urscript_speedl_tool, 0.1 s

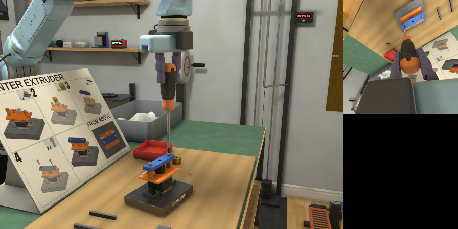R 5 81 704, 0 100 1, -74 1 -68, 31. Base. Camera 361, 0 23 97, 100 0 0

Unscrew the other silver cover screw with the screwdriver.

speedl(in_tool([-0.031, 0.002, 0.000, 0.00, 0.02, -2.09]), a=5)
rq_move(255)
set_base([0.000, 0.000, 0.00])
